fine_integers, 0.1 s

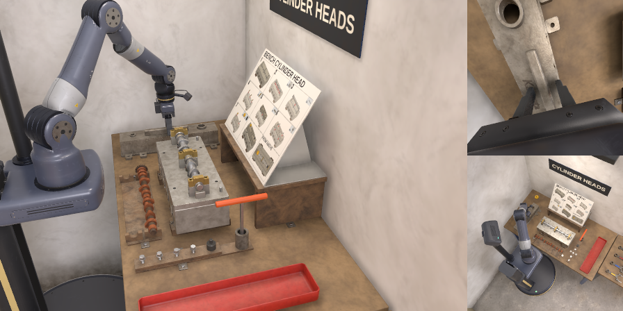R 435 294 55, 0 0 -100, -5 -100 0, 44. Base. Camera 261 -1239 793, 24 84 -49, 96 -28 -1
43535,29374,5496,-31406,769,-48,4394,0,0,0

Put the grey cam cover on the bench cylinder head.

43517,29422,5514,-31333,768,-9,394,3,1,0
